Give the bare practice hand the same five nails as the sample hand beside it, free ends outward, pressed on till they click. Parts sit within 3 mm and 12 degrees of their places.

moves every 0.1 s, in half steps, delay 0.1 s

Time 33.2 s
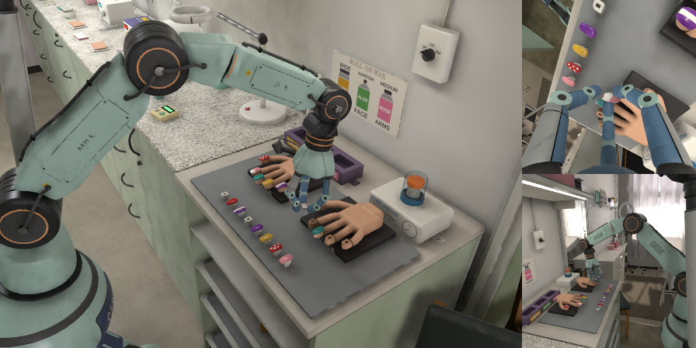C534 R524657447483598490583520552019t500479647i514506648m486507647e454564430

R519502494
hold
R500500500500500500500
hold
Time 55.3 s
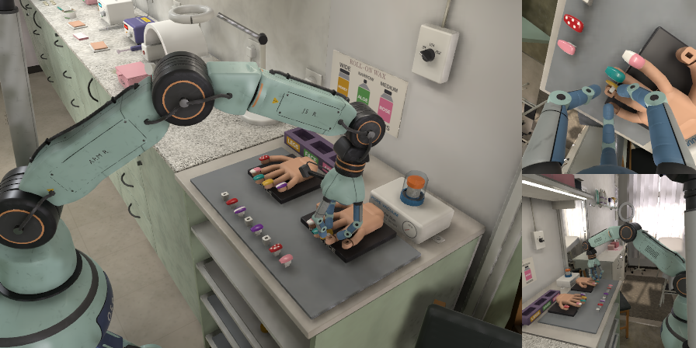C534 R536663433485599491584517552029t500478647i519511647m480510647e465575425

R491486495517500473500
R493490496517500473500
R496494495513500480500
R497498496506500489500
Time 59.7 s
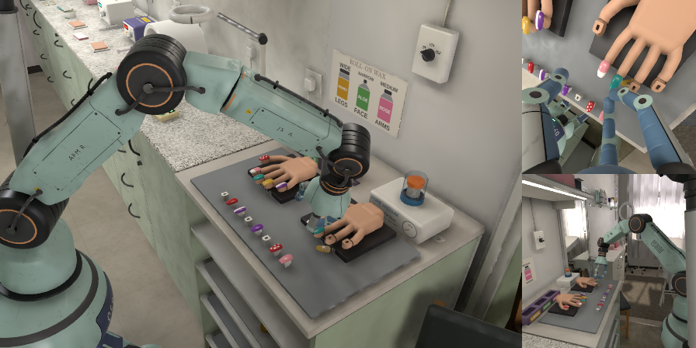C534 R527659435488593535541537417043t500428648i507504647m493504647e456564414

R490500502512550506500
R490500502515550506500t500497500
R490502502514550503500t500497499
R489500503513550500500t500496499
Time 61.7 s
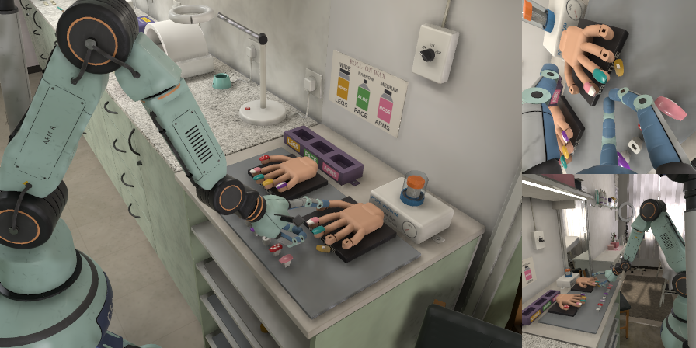C534 R520669437567569529437573472052t500416646i507504647m493504647e438549417

hold
hold
R500500500
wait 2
R504506502
R509514505
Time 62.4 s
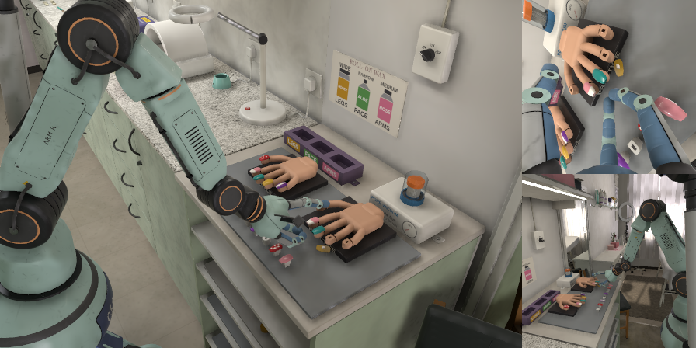C534 R520669437567568529437573472052t500416646i507504647m493504647e438549417

R511516506
R511516506
R511516506
R511516506
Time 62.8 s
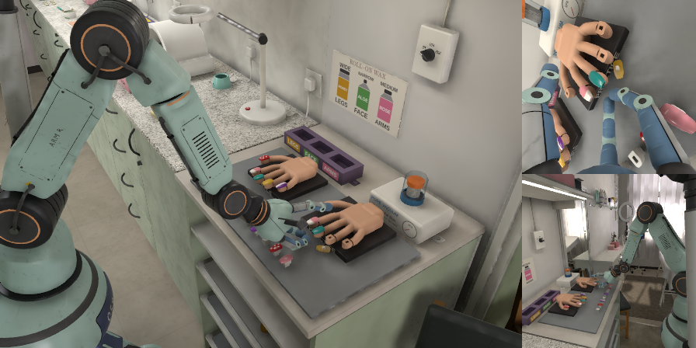C534 R522673438567569529437573472052t500416646i507504647m493504647e442551418

R511514506
R512512506
R514508507
R517504507
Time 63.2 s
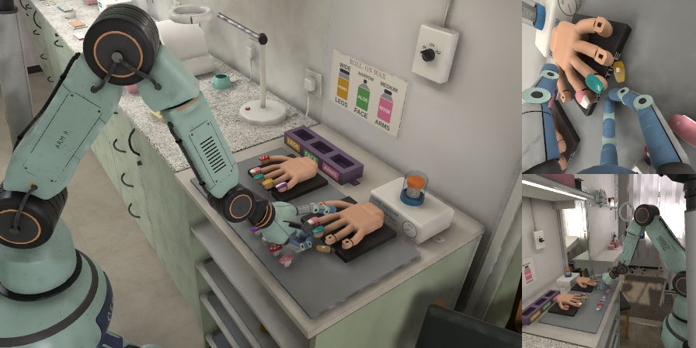C534 R525676440567569529437573472052t500416646i507504647m493504647e445554419

R517502507
R518500505
R514500498
R512500490
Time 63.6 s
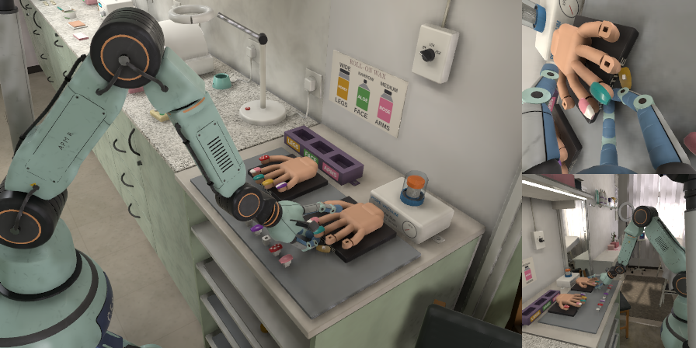C534 R529676441567569529437573472052t500416646i507504647m493504647e447555419

R511500488
R508500489
R506500488m501499500
R506500489
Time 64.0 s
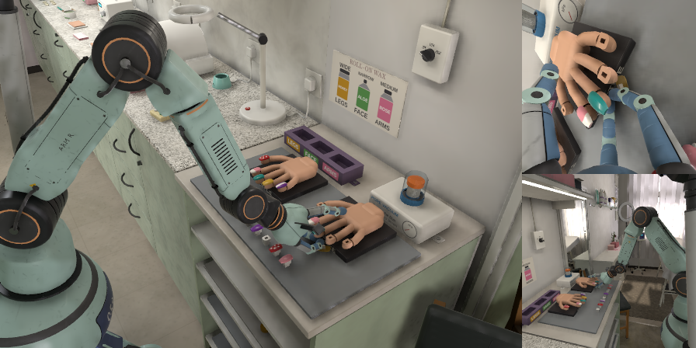C534 R531676438567569529437573472052t500416646i507504647m493504647e448556418

R506500489
R506500488
R505500487
R504500488
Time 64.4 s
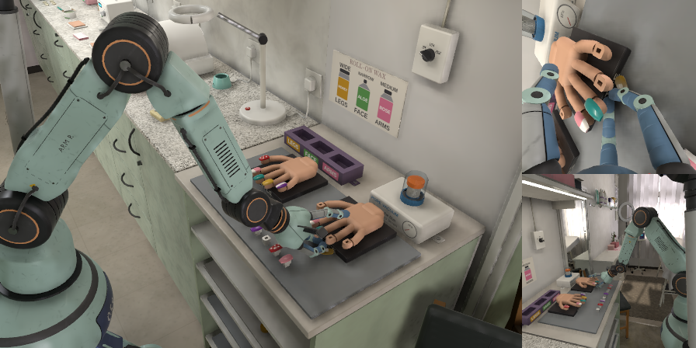C534 R532676436567568529437573472052t500416646i507504647m493504647e449556417

R504500488
R506500489
R504500493
hold
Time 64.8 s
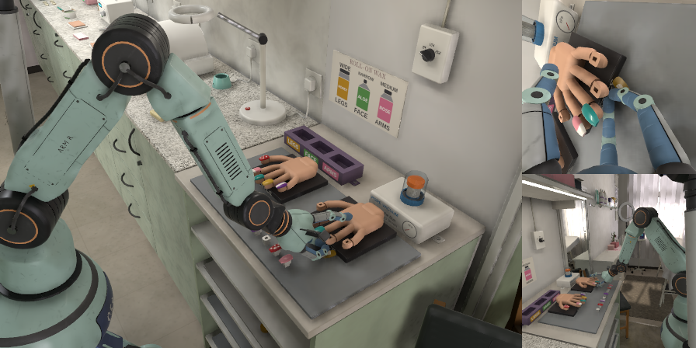C534 R533676433567568529437573472051t500416646i507504647m493504647e449557416

hold
hold
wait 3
R501502494500502500500
R504502488500504500500
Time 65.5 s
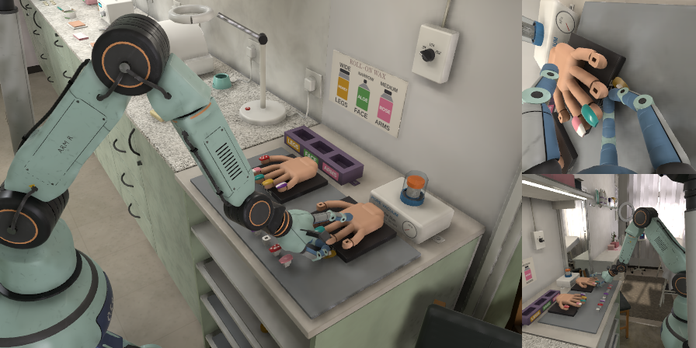C534 R533676433567568529437573472051t500416646i507504646m493504647e449557416

R506502485500504500500
R504502484500504500500
R504500484500504500500
R504500484500504500500
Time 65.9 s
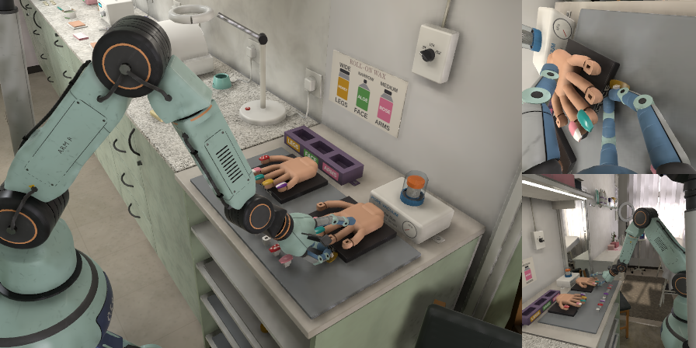C534 R534676430568568527436573474051t500416646i507504646m493504647e450557415

R504500484500506500500
R504500484500506500500
R502500483500504500500
R501500485500504500500
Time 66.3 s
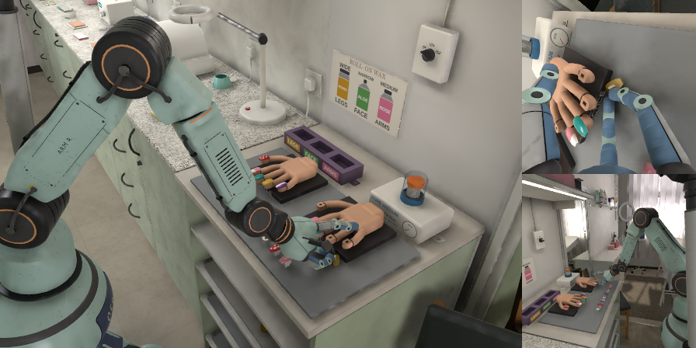C534 R535676427569569525436573477051t500416646i507504646m493504647e450557414

R501500485500506500500
R501500485500506500500
R501500485500504500500
R502500488500504500500
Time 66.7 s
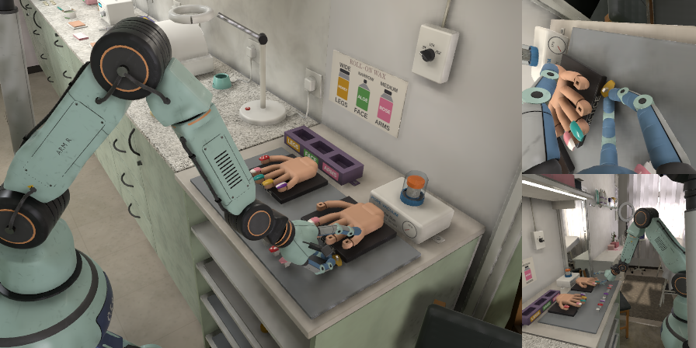C534 R535676423569568522435573479051t500416646i507504646m493504647e450557413

R497498496
R491496504
R486486506
R483478502
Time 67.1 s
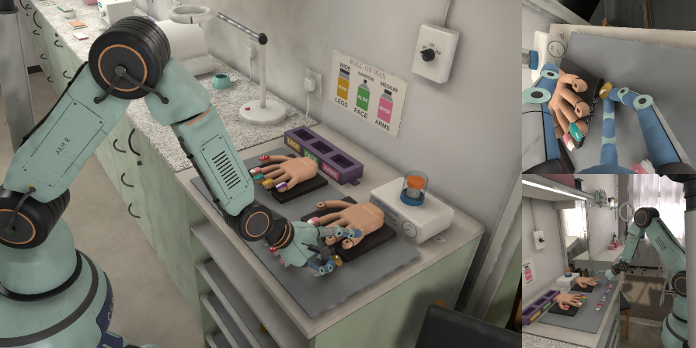C534 R534676422570568521434573481051t500416646i507504646m493504647e449557413

R483474498
R486478497
R492486498
hold
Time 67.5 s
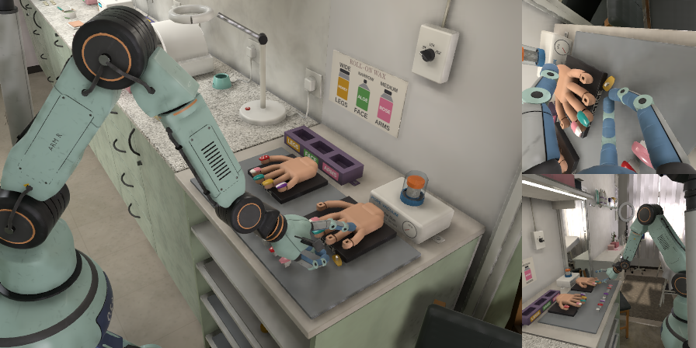C534 R531671422570568521434573481051t500416646i507504646m493504647e444552413

hold
hold
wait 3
R498504508
R493508517
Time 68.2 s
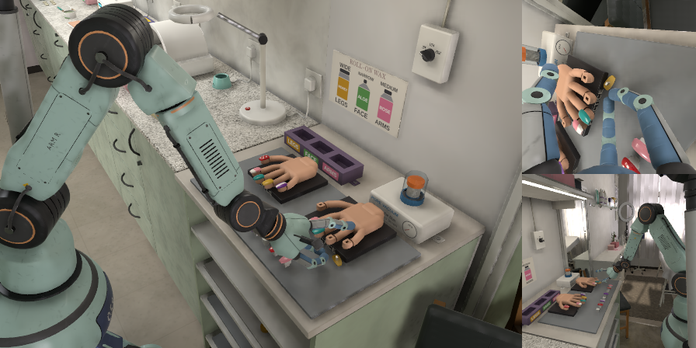C534 R531671422570568521434573481051t500416646i507504646m493504647e443552413

R493510521500498500500
R494510520
R494510520
R497512519
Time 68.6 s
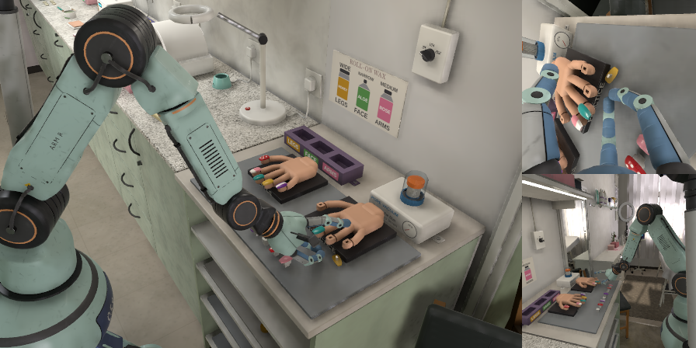C534 R529673426570568522435573480051t500416646i507504646m493504647e444553414

R504512518500498500500
R510512516
R512510515
R515508515
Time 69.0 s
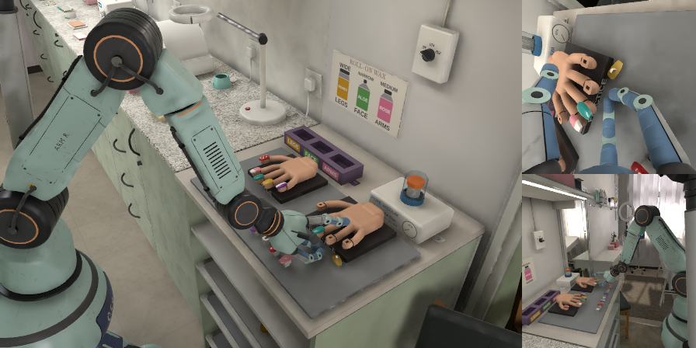C534 R530675430569569522435573479051t500416646i507504646m493504647e446555416

R519504512
R521500507
R517500498
R512500490
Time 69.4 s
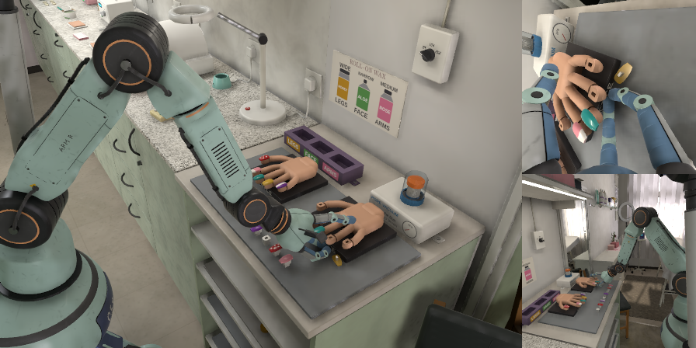C534 R534676432569569522435573479051t500416646i507504646m493504647e449556417

R511500488
R508500489m501500499
R508500489m500500499
R508502489
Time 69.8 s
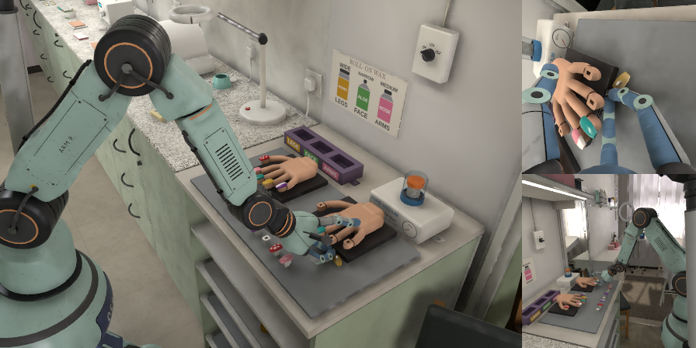C534 R536676430569569522435573479051t500416646i507504646m493504647e450557416

R507500486
R507500486
R506500488
R508500489
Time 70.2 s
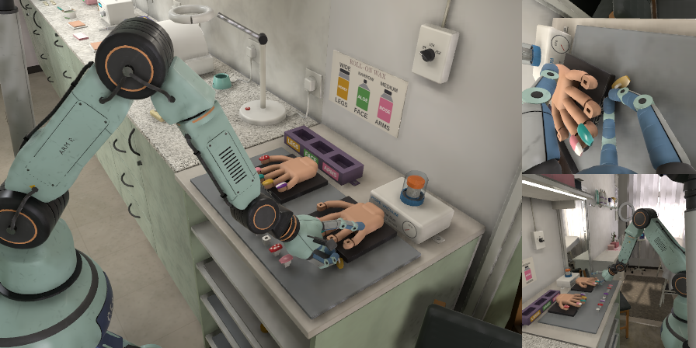C534 R538676427569569522435573479052t500416646i507504646m492504646e450558415

R508500489500506500500
R506500488500510500500
R506500489500510500500m501500500
R506500489500510500500
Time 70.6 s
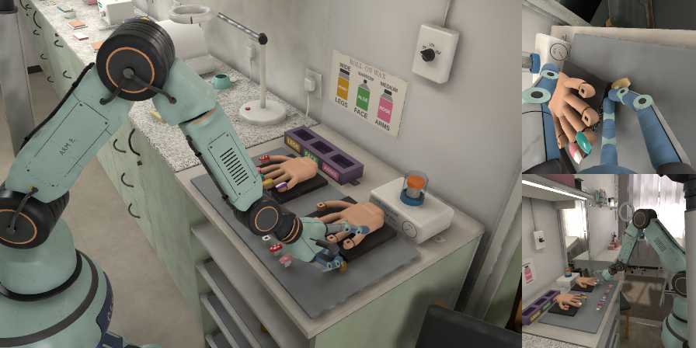C534 R539676424570569519434573482052t500416646i507504646m492504646e451558414

hold
hold
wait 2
R500500500500502500500
hold
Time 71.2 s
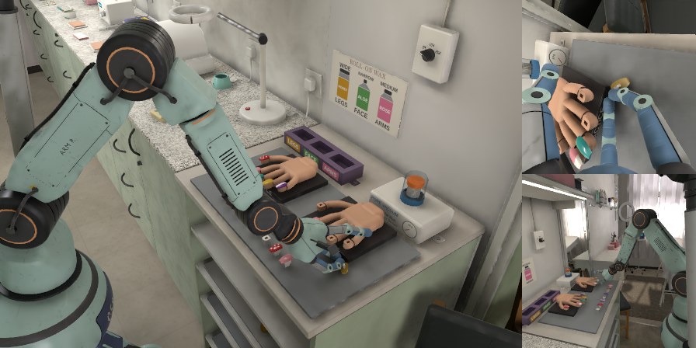C534 R540676423571569517433573485052t500416646i507504646m492504647e451558414

hold
hold
R492496498
R483490498
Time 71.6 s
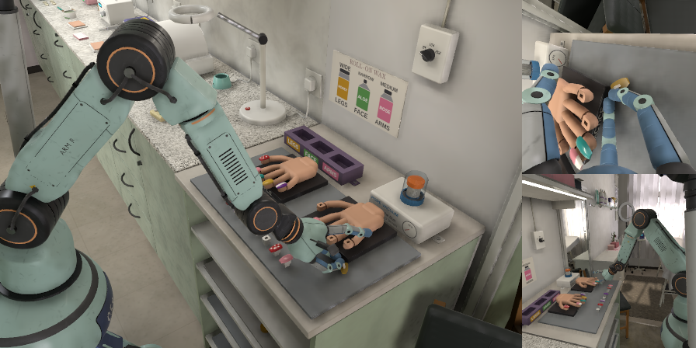C534 R540676423571569516433573485052t500416646i507504646m492504647e451558415

R481474492
R482458486
R483452484
R487456486
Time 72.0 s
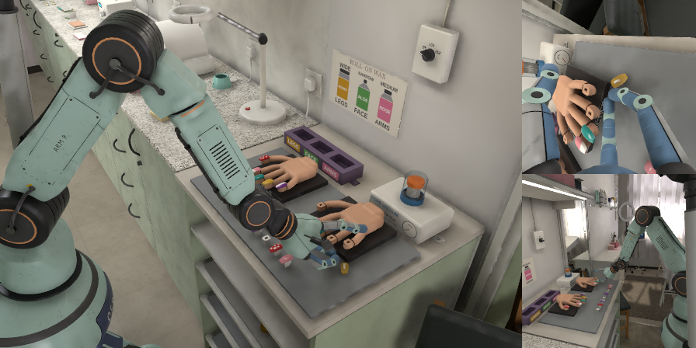C534 R536671421571568516433573485052t500416646i507504646m492504647e446554414

R493474492
hold
hold
hold
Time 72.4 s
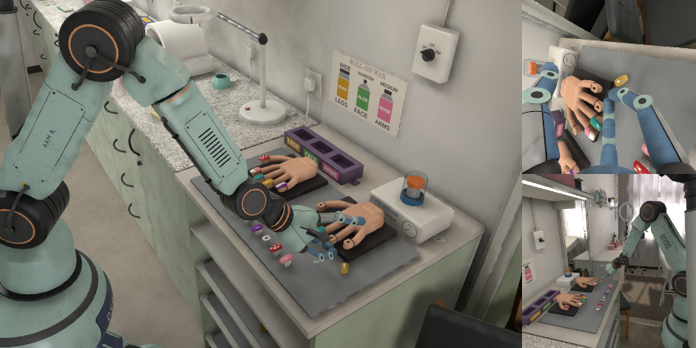C534 R534665419571569516433573485052t500416646i507504646m492504647e440550413

Rt500499499i502502500m497501500
Rt500510504
Ri502502500m497502500
Rt500511504i503501500m498502500
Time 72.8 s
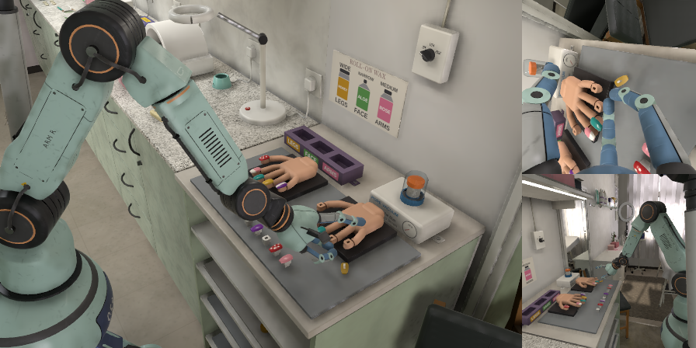C534 R535665420571569516433573485051t500420648i508505646m490505646e440550413

Rt500512503i503501500m498502500
Rt500512503i503501500m497502500
Rt500512502i502502500
Rt500512502i502502500m497501500
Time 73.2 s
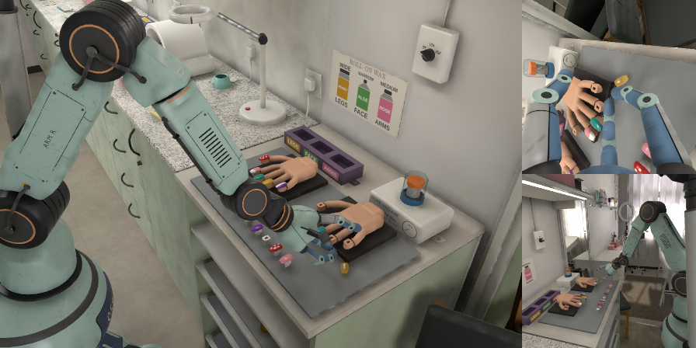C534 R535665420571569516433573485046t500435652i511506646m488507646e440550413

Rt500512501i502502500m497501500
Rt500512501i503501500m497501500
Rt500512500i503501500m498502500
Rt500512500i503501500m497502500
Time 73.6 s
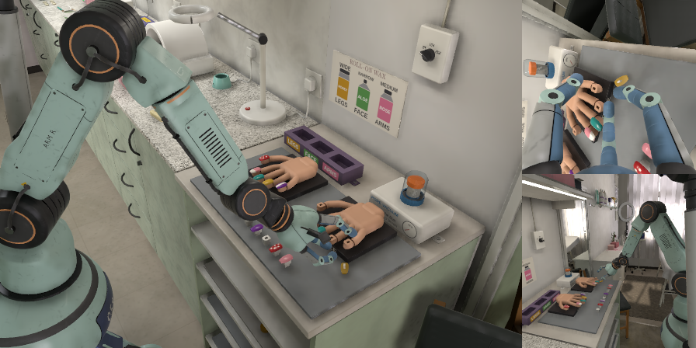C534 R535665420571569516433573485040t500450653i514508646m485508646e440550413

R500498500t500512499i503502500m497502500
R503484499498498499500t500512499i503502500m497502500
R505472498497494501500t500512498i503502500m497501500
R505478498495480504500t500511497i503502500
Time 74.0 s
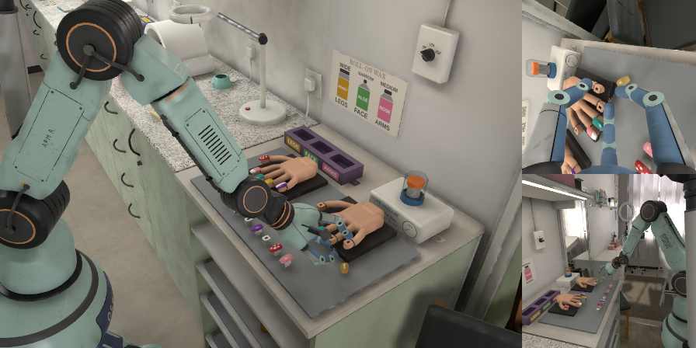C534 R535662420571568516434573484035t500465652i517510646m482511646e440549413

R505490498491466509500t500511497
R508496497488456510500t500511496
R509498496485452510500t500511496
R507500495485452512500t500511495
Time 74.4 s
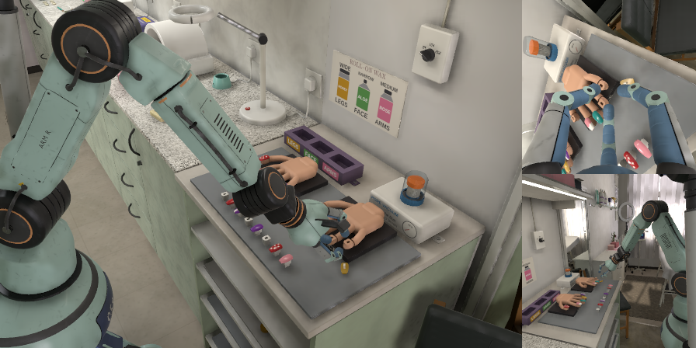C534 R536660420561574529437567462029t500479648i520511646m480511646e439549411

R507500495485450512500t500510495
R509502496486452513500t500510495
R509502496486452513500t500510494
R509500496484452510500t500509494
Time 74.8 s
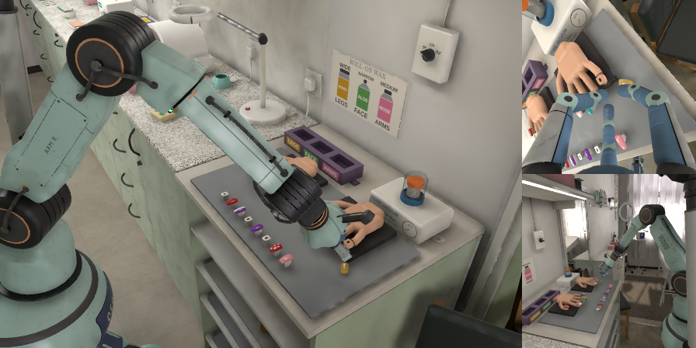C534 R538660419541582540451556434020t500492642i520512646m480511646e445553408

R509500496484452505500t500509493
R510500498483452502500t500509493
R510500498482452500500t500508493
R509500500483452498500t500508492
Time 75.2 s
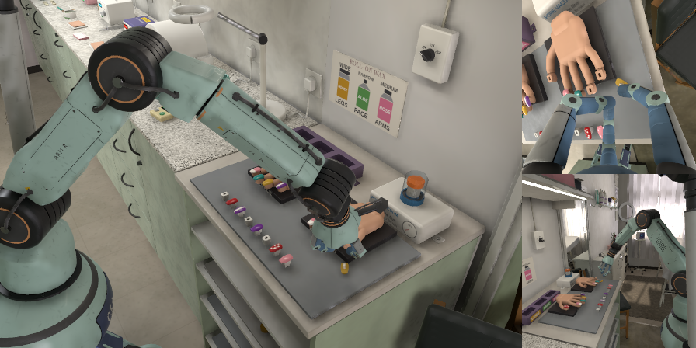C534 R539660418523589540477545414017t500504634i520512646m480511646e451559406

R509498500483450498500t500508492
R510500498481450497500t500507492
R510500498481452497500t500506494
R509500500483454498500t500506494
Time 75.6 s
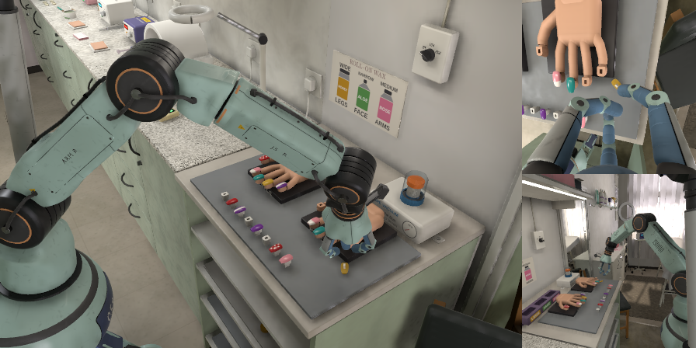C534 R541660418511593534513533406023t500513624i520512646m480511646e456563407

R511500501484454496500t500506494
R509500500486452493500t500506494
R509498500488452489500t500505494
R509500500489452487500t500505494
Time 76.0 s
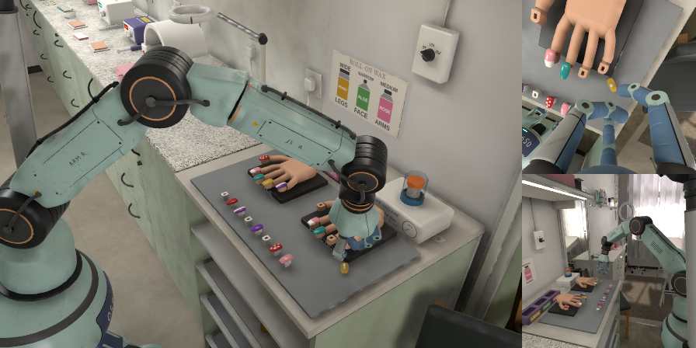C534 R543660418504597526547521414028t500520617i520512646m480511646e459567409

R508500497490452485500t500505494
R508500497490452484500t500503495
R507500499490452484500
R507504499491452486500t500501497
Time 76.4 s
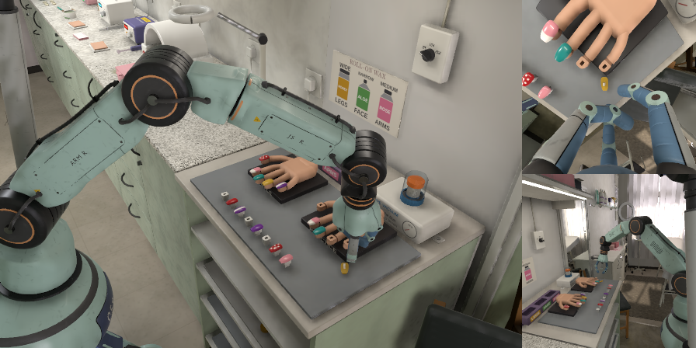C534 R545660417507598520577507436032t500526610i520512646m480511646e460567410

R504508500491452486500t500501497
R504516500491460486500
R504526500492468489500t500501497
R504532500497480494500
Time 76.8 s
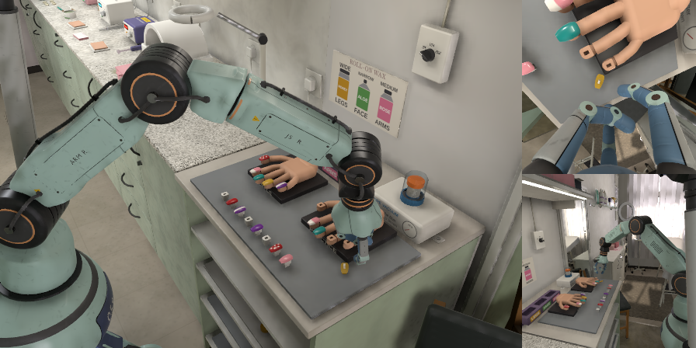C534 R546663417511598517593495465032t500527606i520512646m480511646e459567411

R503536499t500501497
R501524498
R500508500t500501497
hold
